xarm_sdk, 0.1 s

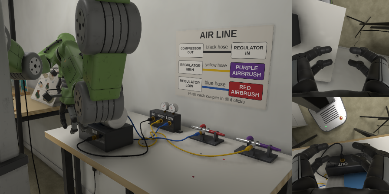R 248 61 91, 1 0 -100, 42 91 0, 56, tips 18 -36 137, 18 36 137, -18 36 137, -18 -36 137. L 487 322 135, 0 0 -100, 11 99 0, 40, tips 19 28 130, 18 -28 131, -18 -28 131, -18 28 131. Base. Camera -329 -535 362, 86 47 -20, 48 -88 0
right.set_servo_cartesian([248.3, 60.8, 91.5, 179.7, 0.3, 154.9])
right.set_gripper_position(379)
right.move_thumb(18.2, -35.8, 136.5)
right.move_index(18.4, 36.4, 137.3)
right.move_middle(-18.4, 36.3, 137.1)
right.move_ring(-18.4, -36.1, 137.0)
left.set_servo_cartesian([487.1, 321.9, 134.7, -180.0, -0.2, 173.7])
left.set_gripper_position(267)
left.move_thumb(18.5, 28.0, 130.3)
left.move_index(18.4, -27.6, 130.9)
left.move_middle(-18.4, -27.6, 130.8)
left.move_ring(-18.4, 28.0, 130.7)
base.move(0.0, 0.0, 0.0)

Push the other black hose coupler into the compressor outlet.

right.set_servo_cartesian([229.1, 66.7, 101.1, 180.0, -0.1, 154.9])
right.set_gripper_position(398)
right.move_thumb(18.2, -37.7, 138.0)
right.move_index(18.4, 37.6, 138.8)
right.move_middle(-18.4, 37.7, 138.6)
right.move_ring(-18.4, -37.5, 138.4)
left.set_servo_cartesian([487.2, 321.9, 134.8, -180.0, -0.1, 173.7])
left.move_thumb(18.5, 28.3, 130.9)
left.move_index(18.4, -27.4, 130.8)
left.move_middle(-18.4, -28.1, 130.7)
left.move_ring(-18.4, 28.1, 130.6)
